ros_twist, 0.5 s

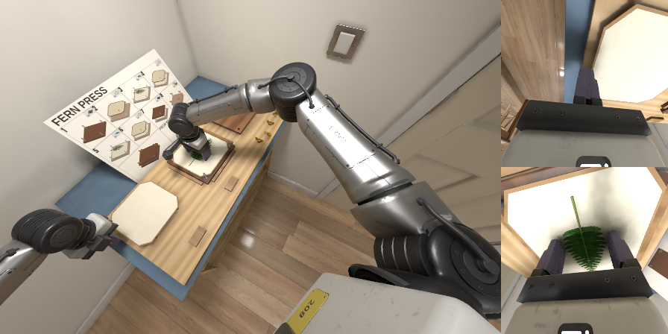R 622 -123 56, 0 0 -100, 93 36 0, 73. L 512 240 70, 0 0 -100, 36 -93 0, 0. Base. Camera 210 -42 605, 36 -31 -88, -65 -76 0

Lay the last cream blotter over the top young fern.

right_twist: {linear: {x: -0.016, y: 0.078, z: 0.065}, angular: {x: 0.00, y: 0.00, z: -0.73}}
right_gripper: {position: 0.024}
left_twist: {linear: {x: 0.000, y: 0.000, z: 0.000}, angular: {x: 0.00, y: 0.00, z: 0.00}}
left_gripper: {position: 0.000}
cmd_vel: {linear: {x: 0.000, y: 0.000}, angular: {z: 0.000}}
